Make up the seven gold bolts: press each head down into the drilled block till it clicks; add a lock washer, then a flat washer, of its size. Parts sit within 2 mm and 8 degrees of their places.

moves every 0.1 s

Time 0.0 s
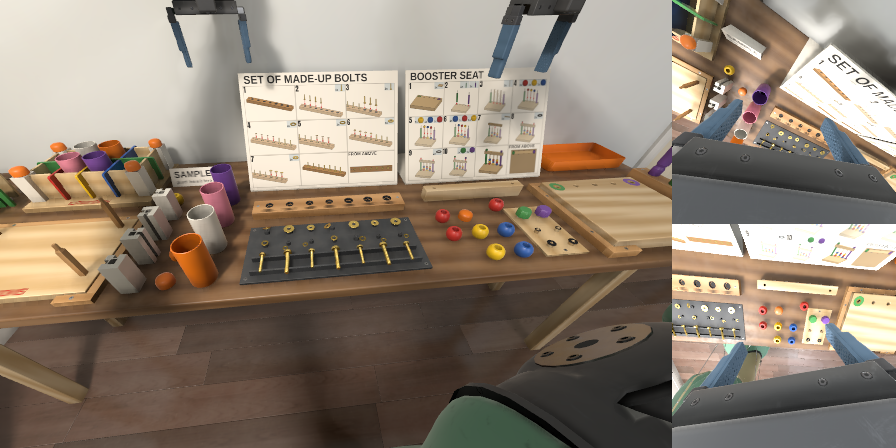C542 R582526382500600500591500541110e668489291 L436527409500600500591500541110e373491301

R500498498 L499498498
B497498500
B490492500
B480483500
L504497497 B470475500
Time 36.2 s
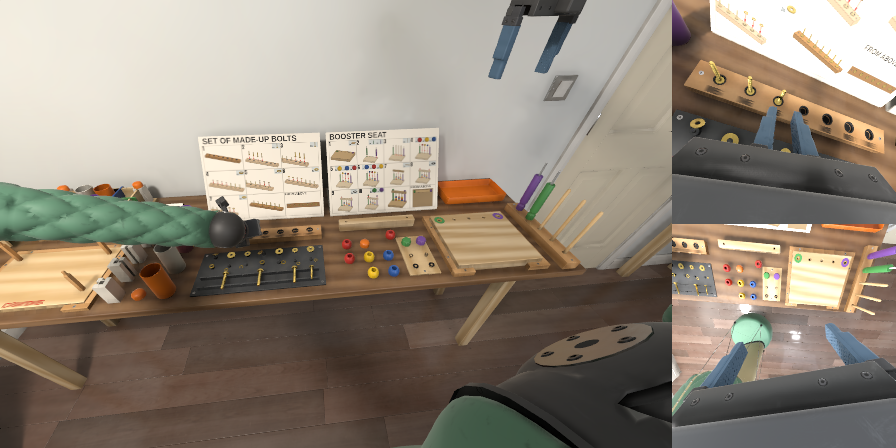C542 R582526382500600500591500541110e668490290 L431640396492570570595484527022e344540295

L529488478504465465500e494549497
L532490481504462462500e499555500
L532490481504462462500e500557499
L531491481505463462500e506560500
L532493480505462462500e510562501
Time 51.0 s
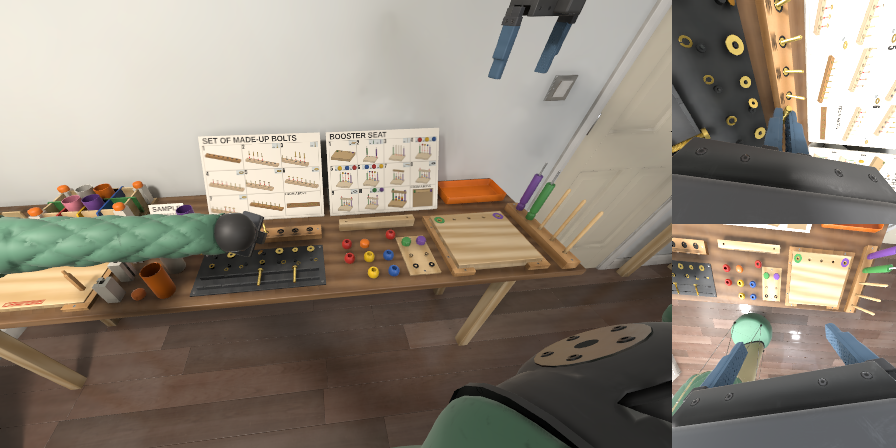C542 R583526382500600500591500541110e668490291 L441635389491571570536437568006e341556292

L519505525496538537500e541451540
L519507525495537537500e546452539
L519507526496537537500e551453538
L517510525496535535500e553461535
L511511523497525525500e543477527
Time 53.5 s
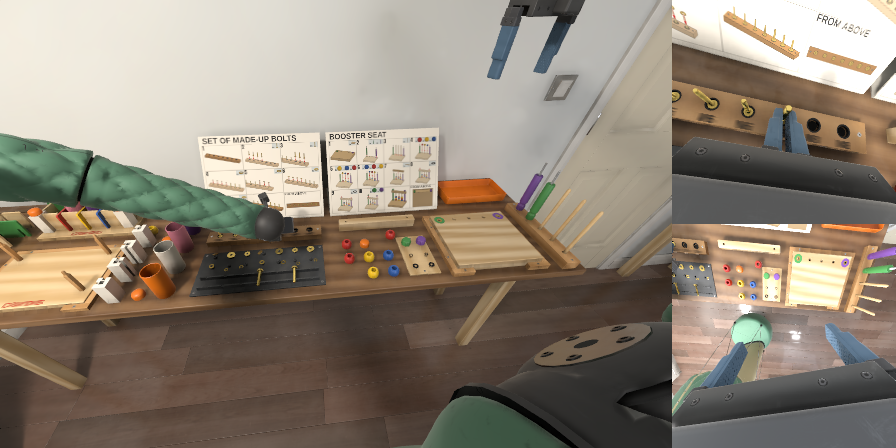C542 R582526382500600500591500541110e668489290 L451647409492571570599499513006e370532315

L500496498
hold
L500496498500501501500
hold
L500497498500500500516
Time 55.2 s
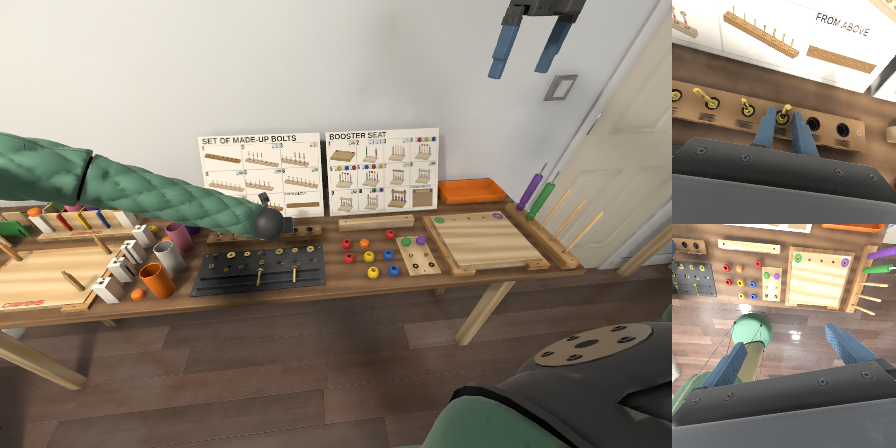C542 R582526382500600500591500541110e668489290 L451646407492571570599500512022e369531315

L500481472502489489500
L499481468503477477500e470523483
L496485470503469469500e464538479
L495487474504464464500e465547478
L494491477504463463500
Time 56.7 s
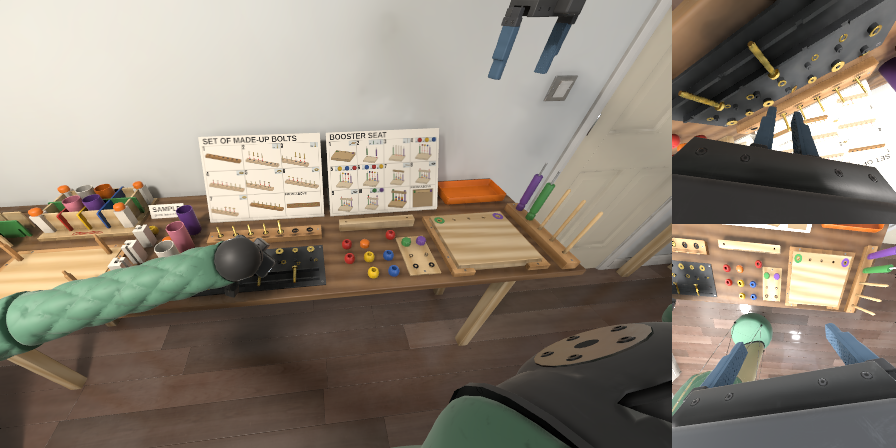C542 R583526382500600500591500541110e668490291 L446638370492571570415458533022e339601275

L495512478505463464500e507554468
L496514483504471472500
L497515487503480480500
L498509493502490490500
hold
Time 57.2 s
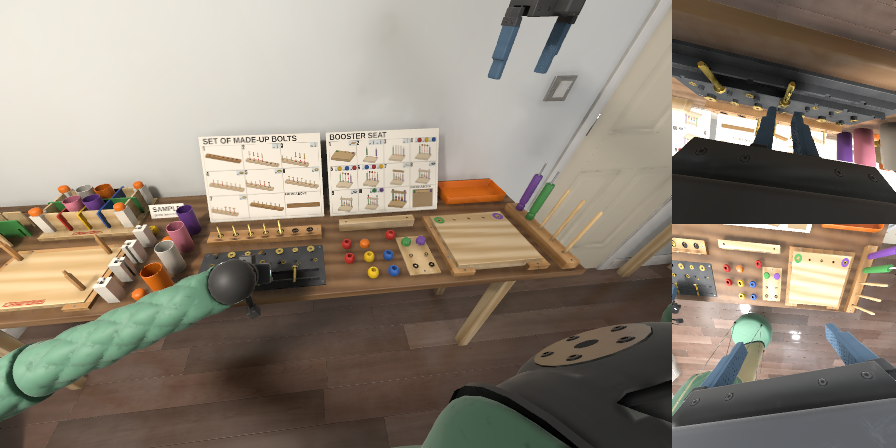C542 R583526383500600500591500541110e668490291 L445644363492571570401499489022e341621261

hold
L500506499
L500514499
L500516498e501499501
L500512498e497491505
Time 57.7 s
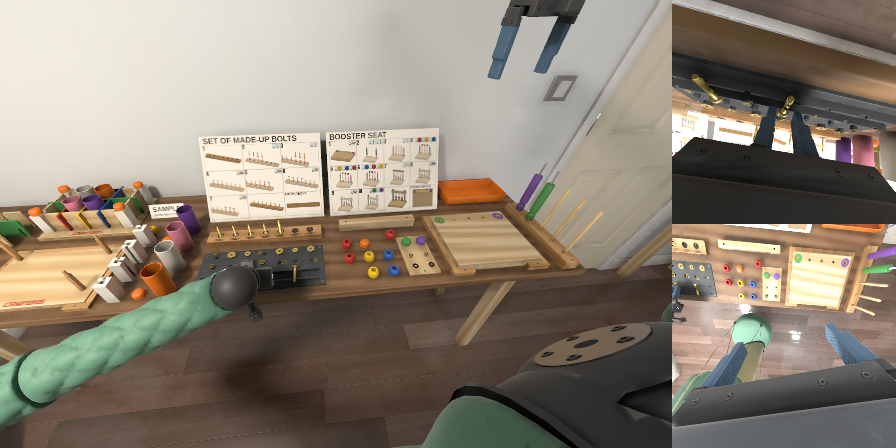C542 R582526383500600500591500541110e668490291 L445649363492571570401500488022e341622260

L499506499500500500500e497490507
L499504499e499493506
hold
hold
hold
L500498499500500500478
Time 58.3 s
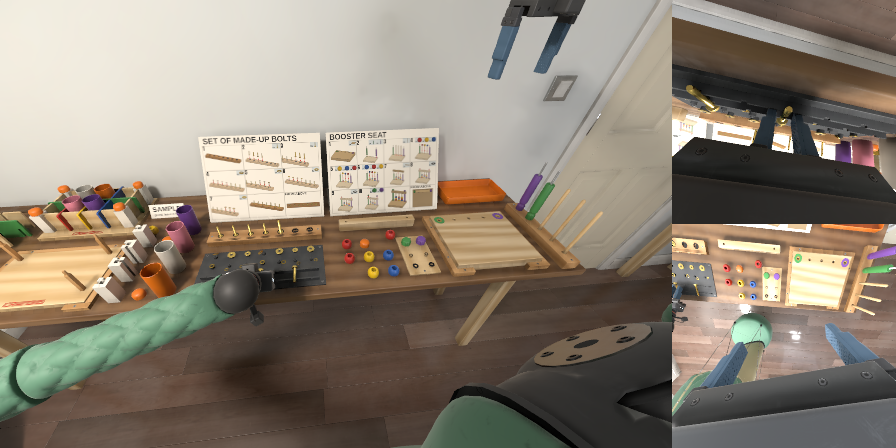C542 R583526383500600500591500541110e668490291 L445652363491571570401500488022e340619262

hold
hold
hold
hold
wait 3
L500488499500501501500
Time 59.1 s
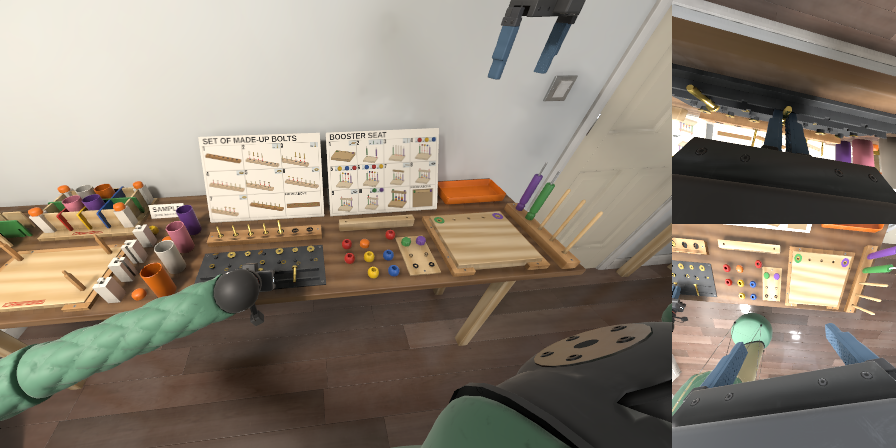C542 R583526383500600500591500541110e668490291 L445651363491571570401500488007e340619262

L501477501500504504500
L505471510498516515500
L509474518497528527500e499452540
L511478523496534534500e502442546
L511483524496536536500e506441544
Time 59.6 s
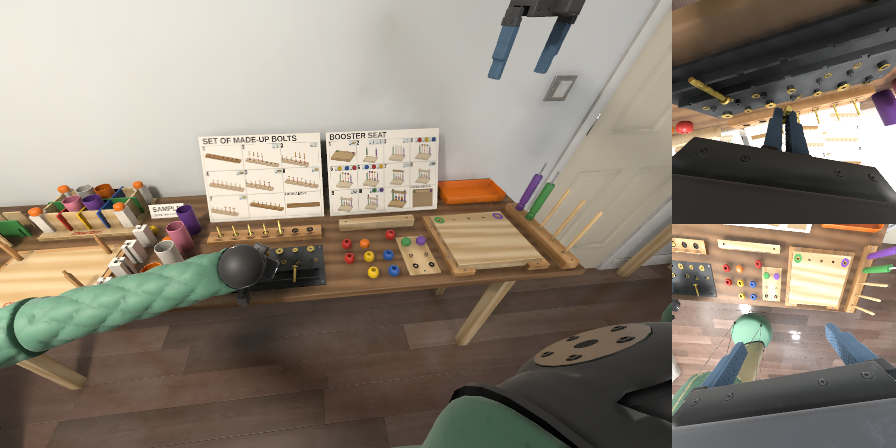C542 R583526383500600500591500541110e668490291 L448639371491571570412461528007e339601276

L511486524496537537500e508440541
L511487524496538537500
L512489524495538538500
L511492524495537537500
L512495525495538538500e524441535
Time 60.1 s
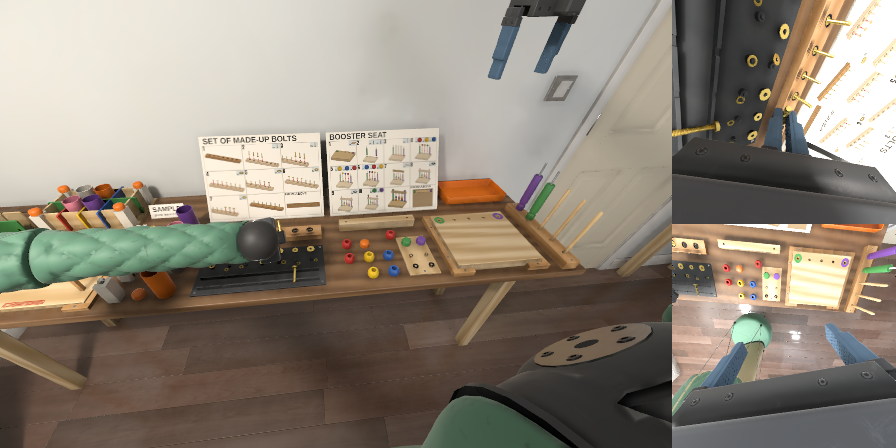C542 R582526382500600500591500541110e668490291 L454635385491571570489429570007e345571295

L512497525496538538500e529440534
L512500524496538537500e534444532
L511503523495537536500e536447529
L511505524495538538500e544447530
L511504524496537537500e549448529
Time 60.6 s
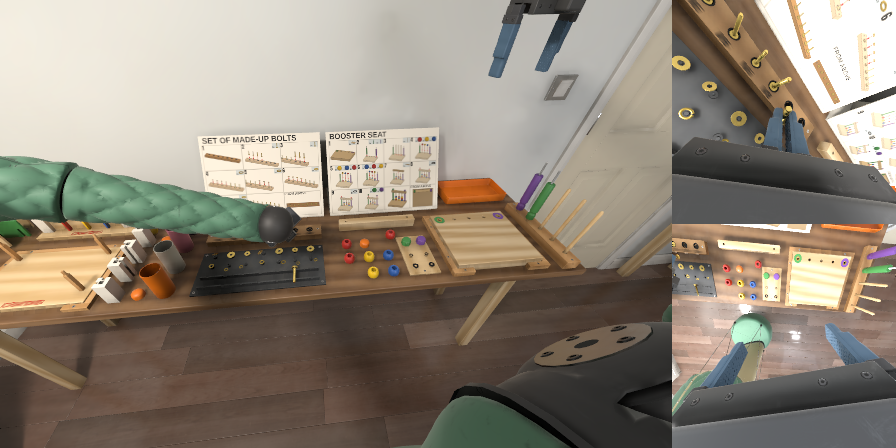C542 R582526382500600500591500541110e668489290 L460637398491570570575458551007e362540311

L511509524496537537500
L511509525496535535500
L507511522497524524500
L502512518498513513500
L499508509
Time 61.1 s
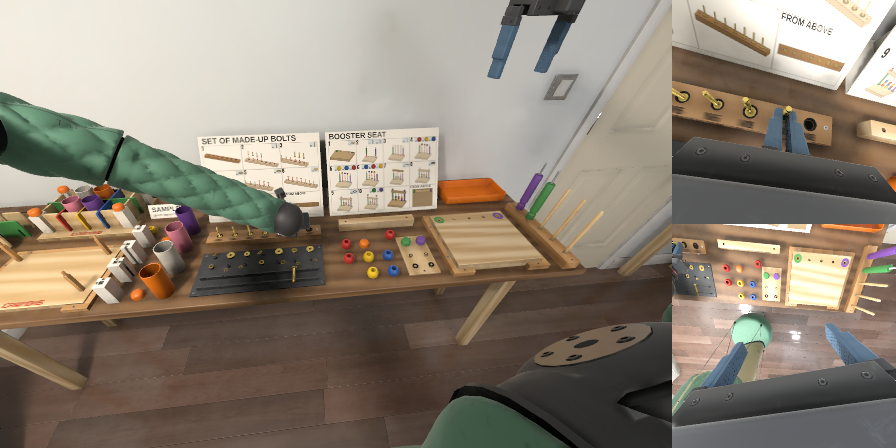C542 R582526382500600500591500541110e667489290 L463643410491571570599500513007e382524321

L499501502500501501500
hold
L500498498
hold
L500502499
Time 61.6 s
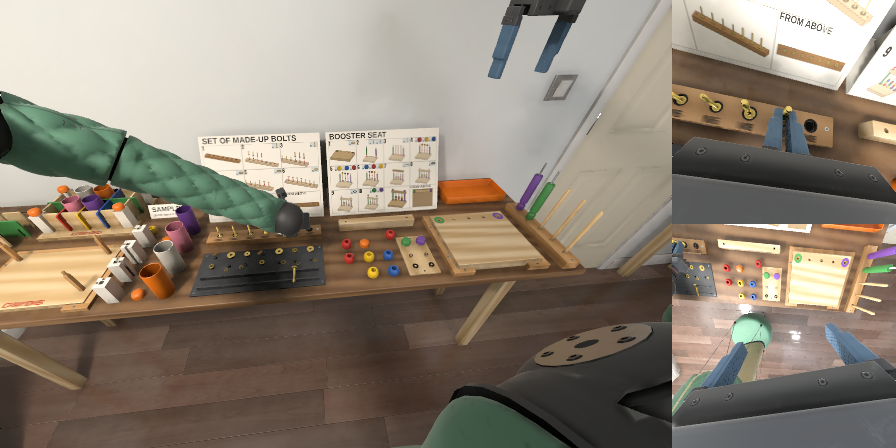C542 R582526382500600500591500541110e668489290 L464643410491571570599500512007e384524322

L499504498
L499505498
L499504498
L499505499
L500507498
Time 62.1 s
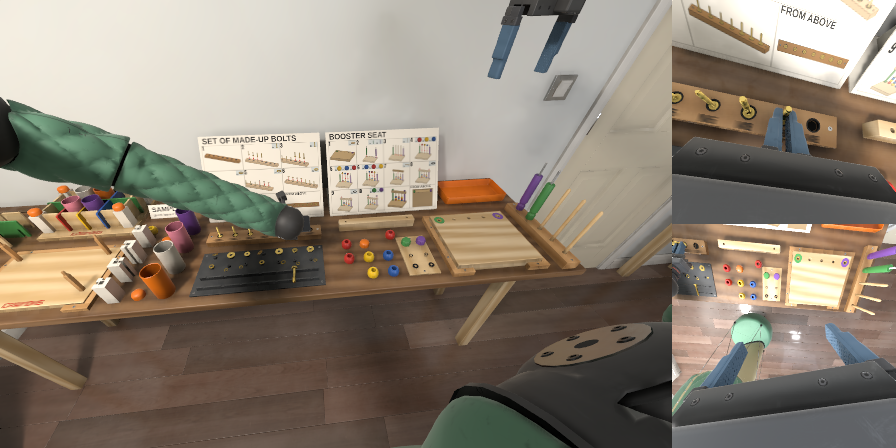C542 R582526382500600500591500541110e668489290 L463646410491570571599500512007e383527322

L500508498
L500508497
hold
hold
L500505497
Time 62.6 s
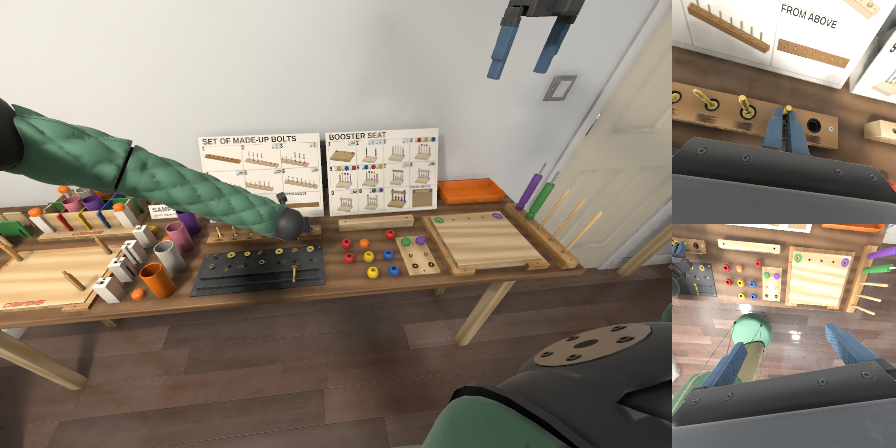C542 R582526382500600500591500541110e668489291 L463647411491569572599500512007e383528323

L500501497
L500499497
L500496497
hold
hold
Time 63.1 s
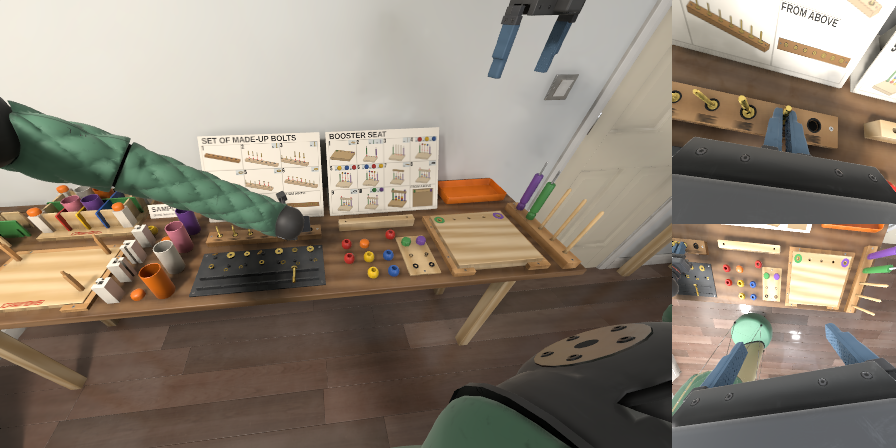C542 R582526382500600500591500541110e668489290 L463646410491571570599500512007e383527322

L500497497500500500516
L500498497
hold
hold
hold
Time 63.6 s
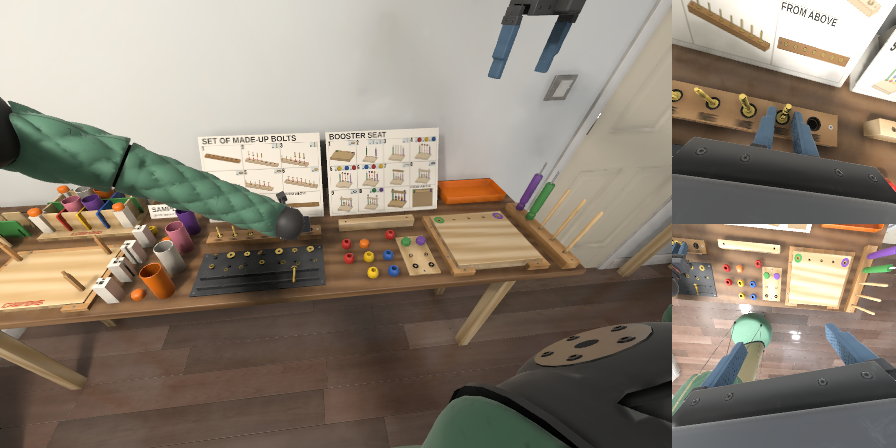C542 R582526382500600500591500541110e668489290 L463646410491570570599500512023e383527322

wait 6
L499498499
hold
hold
L499499498
hold
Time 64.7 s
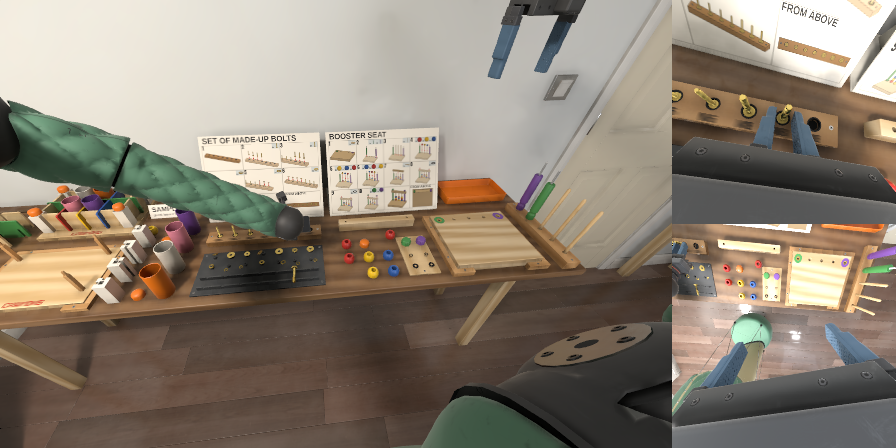C542 R582526382500600500591500541110e668489290 L463647410491571570599500512023e383527322

L499497497
L500492490e502495500
L501486481500498498500e497493497
L503482472501489488500e485505493
L503481468503477477500
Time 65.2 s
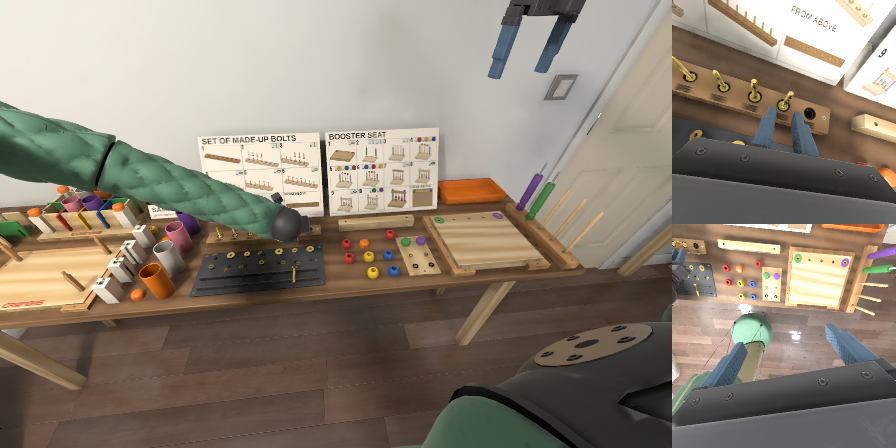C542 R582526382500600500591500541110e668489290 L464641402491571570597489523023e379525319

L502484471504469469500
L501487475504464464500
L502490478504463463500e468555486
L503491478504462462500e474557486
L503492478505462462500e478560485
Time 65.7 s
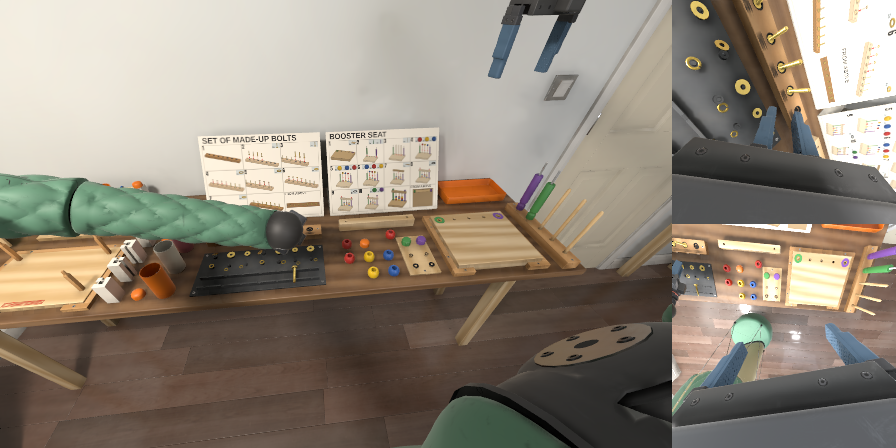C542 R582526382500600500591500541110e668489290 L466635390492571570541439567023e361548311

L503495478505463463500e481561484
L502497477505462462500
L502500477504462463500
L502504477504462462500
L502506478505462462500
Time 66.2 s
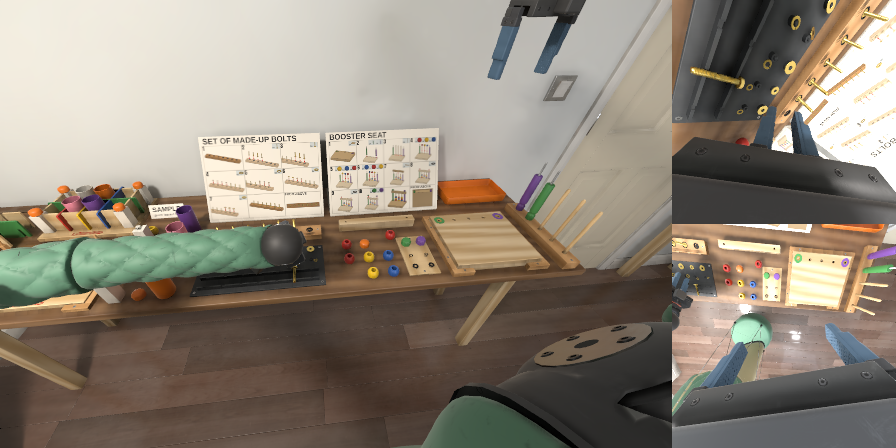C542 R582526382500600500591500541110e668490291 L467635378492571570449437558023e353582301

L503508478505463463500e503568477
L503510478505462463500e507568475
L503511478504462463500e511569472
L502512478504463464500e514568469
L502513482504471472500e512553474
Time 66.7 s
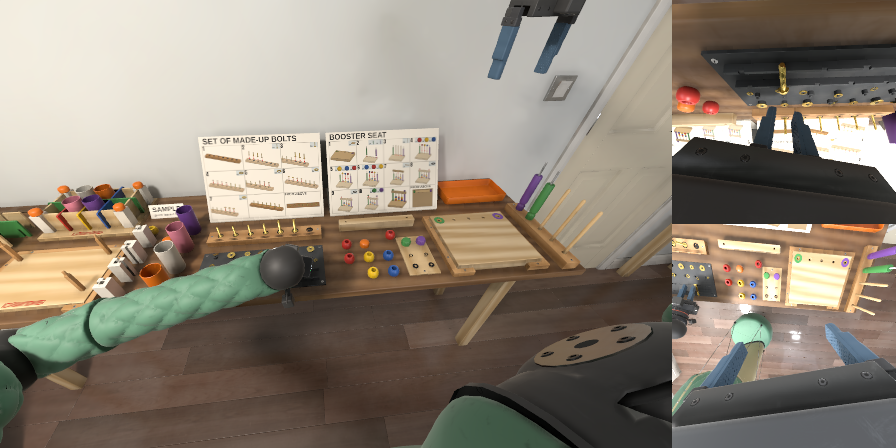C542 R582526382500600500591500541110e668490291 L469641368492571570401487501023e356617287

L501514488503480481500e506526486
L501509494502490490500e501506497
Le500499501
L500500498
L499499498500500500500
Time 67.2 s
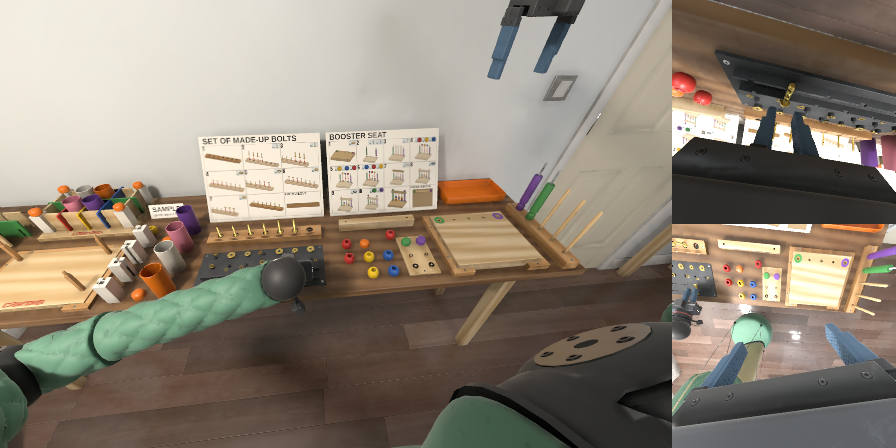C542 R582526382500600500591500541110e668489291 L469644366492571570401500488023e358623283

L499500498
L500506499e499492506
L500512499e496484509
L499513500e496483509
L499512499e497486508
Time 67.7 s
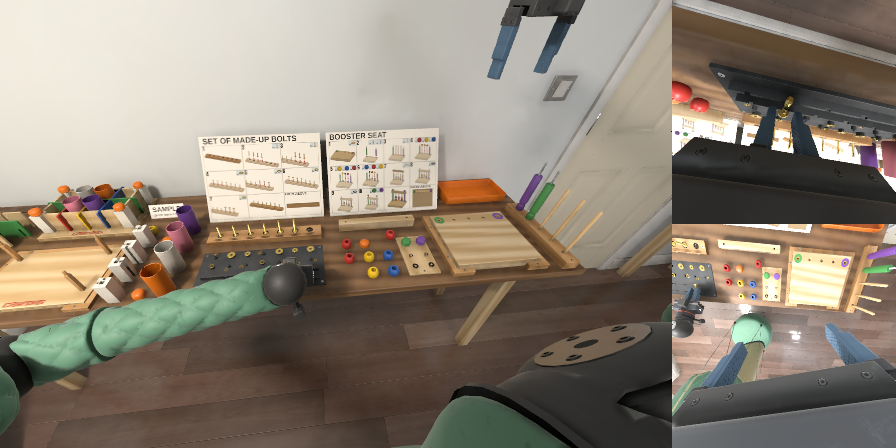C542 R582526382500600500591500541110e668489291 L469650366491571570401500488023e356618285

L499508499e499491506
L500503498e500495504
hold
hold
L499499499500500500478
hold
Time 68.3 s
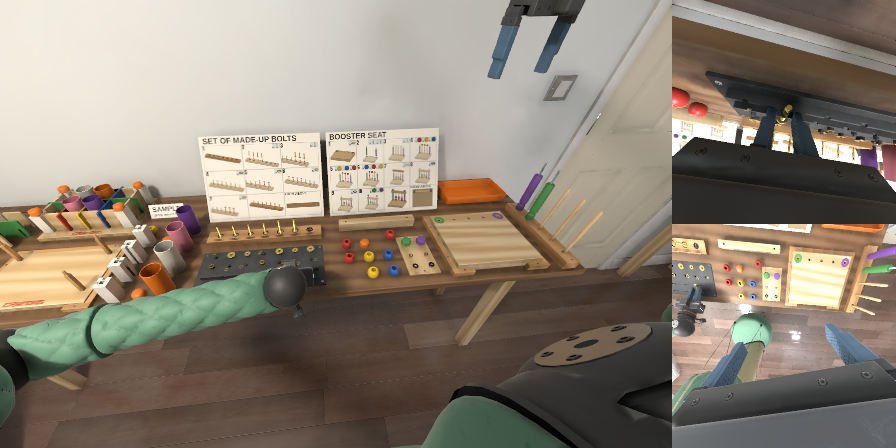C542 R582526382500600500591500541110e668489291 L469651366491571570401500488023e355615286

hold
hold
hold
hold
hold
hold
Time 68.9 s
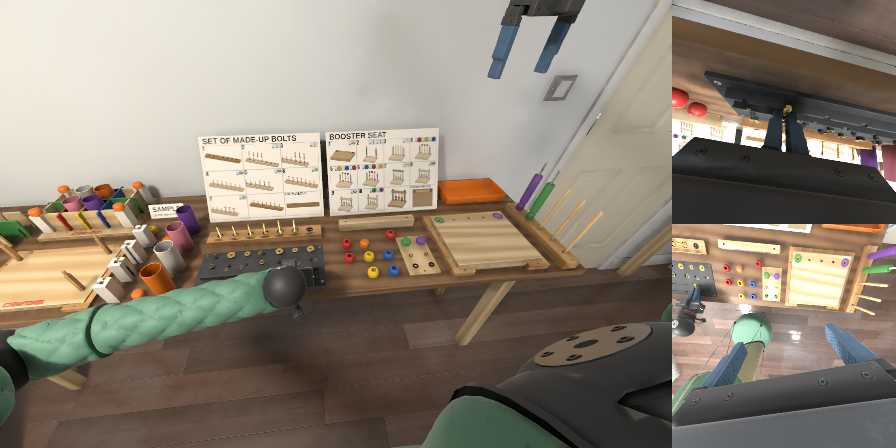C542 R582526382500600500591500541110e668489291 L469651366491571570401500488007e355615286

L500488499500501501500
L501477502500504504500
L502472510498516516500
L503474518497528528500e501438536
L504478523496535535500
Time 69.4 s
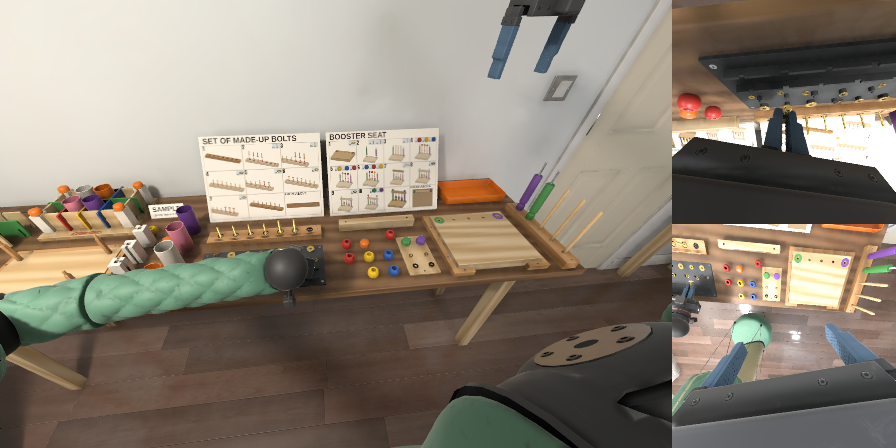C542 R582526382500600500591500541110e668489291 L470641371491570571405472516007e355600295

L504483523496537536500
L504485523495537537500
L504487523495537537500e515429529
L504490523495537537500e519431526
L504492524496538538500e525431525
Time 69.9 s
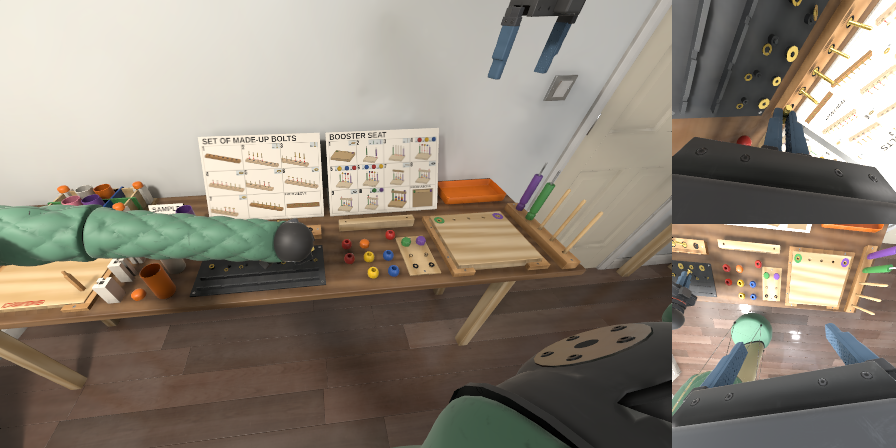C542 R582526382500600500591500541110e668489290 L472636383491571570461433563007e360564310

L504495523496538537500e529435522
L504498523495538537500
L504500523495537537500
L504503522496537537500
L504504522496537537500e548451516
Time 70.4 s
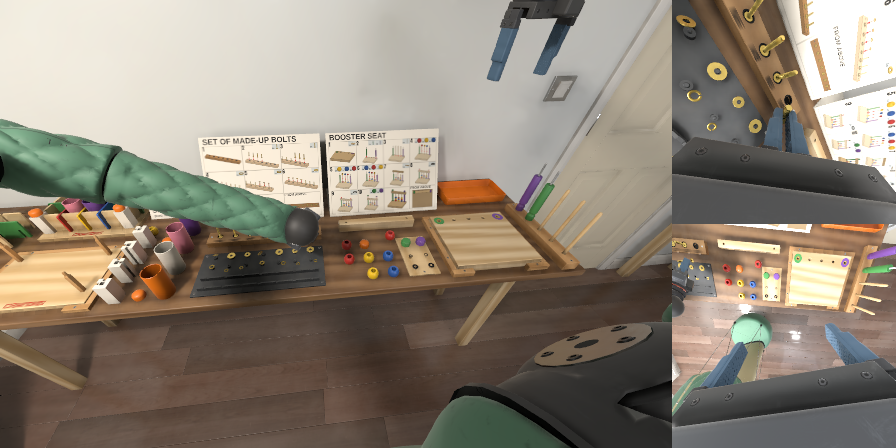C542 R582527382500600500591500541110e668490290 L474637397491570571561448559007e377533320

L503506523496536536500e554453515
L504508525496537537500
L503509524496534535500
L502511522497525525500e538493512
L500511517498513513500e511516509
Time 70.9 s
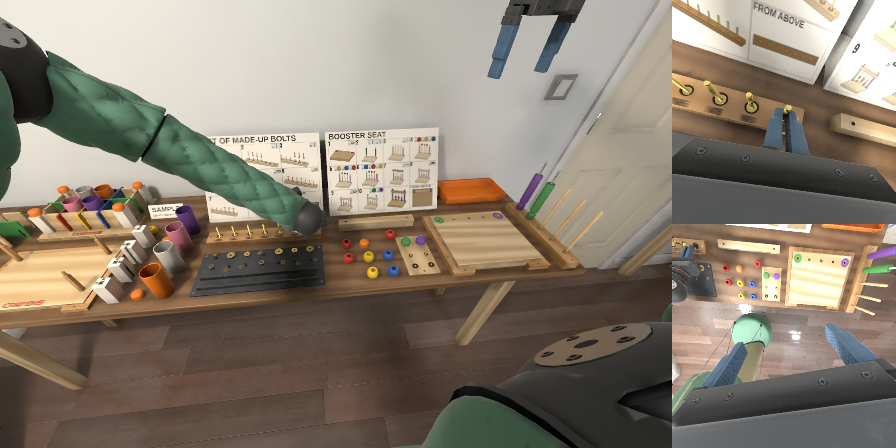C542 R582526382500600500591500541110e667489290 L475642410491571570599498515007e401513326

L497508509499505505500e499521506
Le501512504
hold
hold
hold
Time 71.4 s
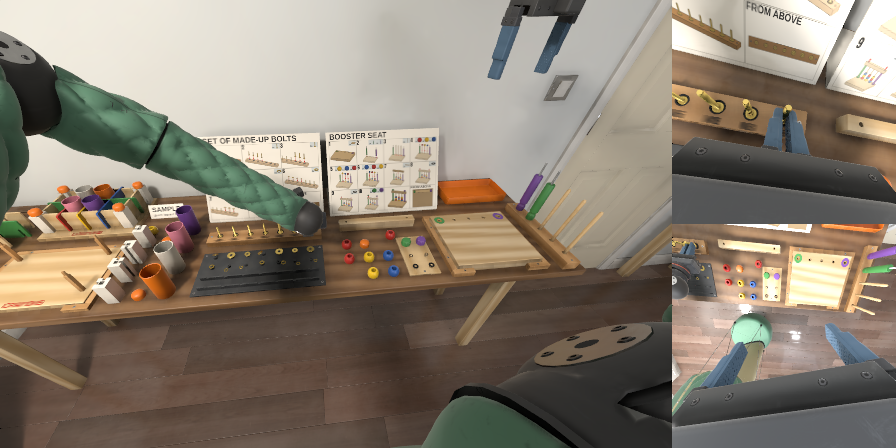C542 R582526382500600500591500541110e668489290 L476644411491571570599500512007e400517327

hold
L500499499
hold
hold
hold
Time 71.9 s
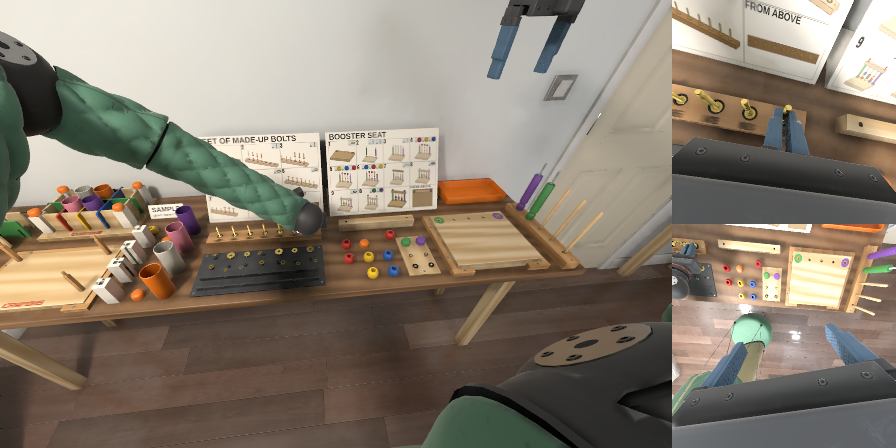C542 R582526382500600500591500541110e668489290 L476644411491571570599500512007e400517327

hold
L500501499e500512503
L500504499e494519503
L499506499e492522503
L499505499e494520503
L499505499e497517503
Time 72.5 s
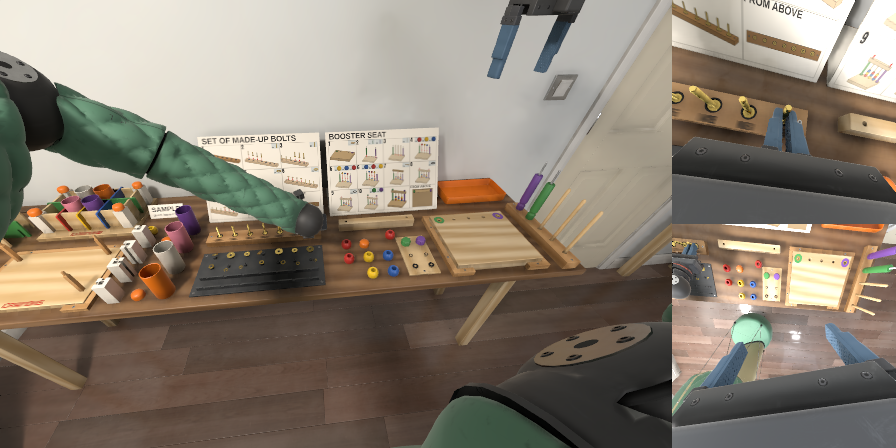C542 R582526382500600500591500541110e668489290 L476646412491571570599500512007e397523327

L500505498e500513503
L500507498e504511504
L500509498e505510504
L500509498e505510504
Le506509504
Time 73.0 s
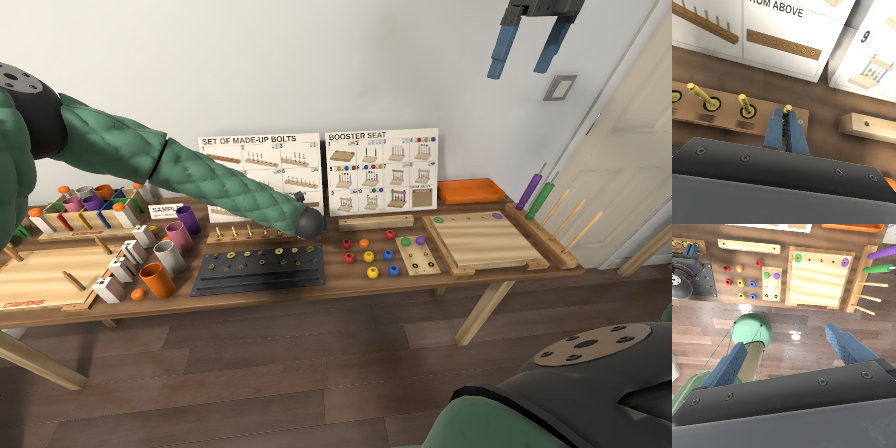C542 R582526382500600500591500541110e667489291 L476647412491569572599500512007e396526328

L500505498
L500502498
L500499498
L500497498
L500496498
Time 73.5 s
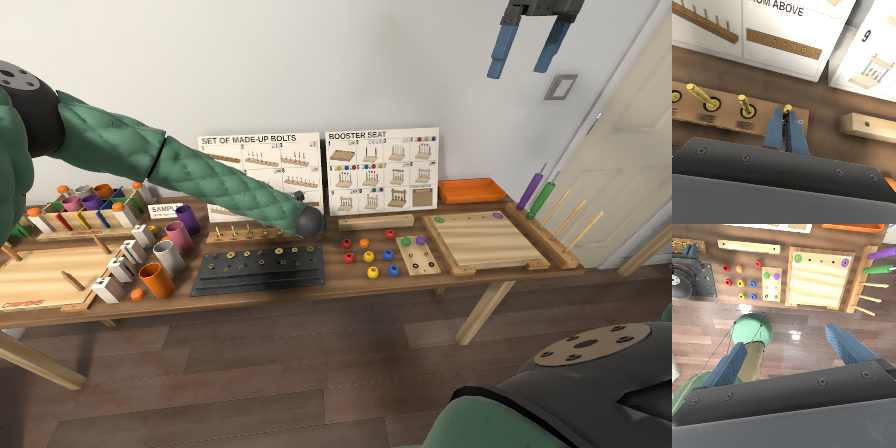C542 R582526382500600500591500541110e667489290 L476647412491570570599500512007e396525327

hold
hold
hold
L500497498500500500516
L500498498
hold
